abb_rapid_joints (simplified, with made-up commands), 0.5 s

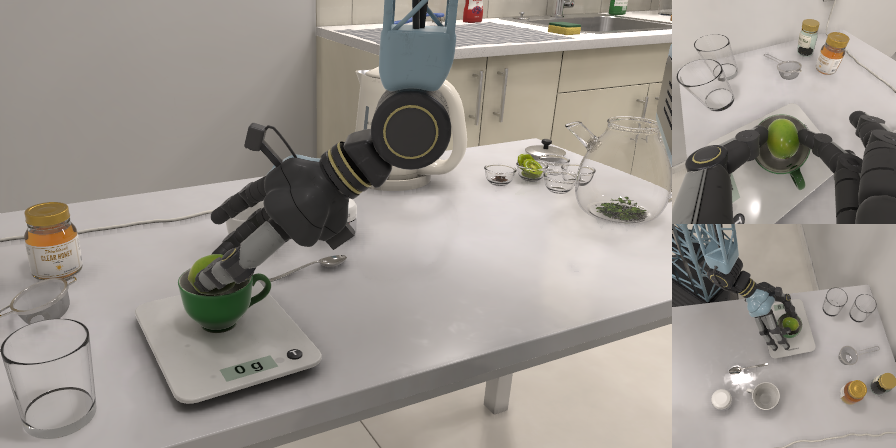R joints -84 53 3 127 -17 -49 87, 38 679 851, -19 75 -63, 97 25 0, 37, tips 0 -33 176, 30 94 176, 0 27 178, -30 94 177. Torso joints 577. Camera -569 316 1202, 86 31 -40, 34 -94 1
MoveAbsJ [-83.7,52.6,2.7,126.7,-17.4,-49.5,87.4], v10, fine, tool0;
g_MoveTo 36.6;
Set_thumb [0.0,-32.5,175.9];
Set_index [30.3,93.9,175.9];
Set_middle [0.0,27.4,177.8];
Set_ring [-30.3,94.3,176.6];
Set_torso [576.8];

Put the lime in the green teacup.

MoveAbsJ [-83.7,52.4,2.8,126.8,-17.5,-49.4,87.5], v10, fine, tool0;
g_MoveTo 45.0;
Set_thumb [0.0,-37.2,175.9];
Set_index [30.3,105.9,169.9];
Set_middle [0.0,33.4,177.9];
Set_ring [-30.3,107.3,169.6];
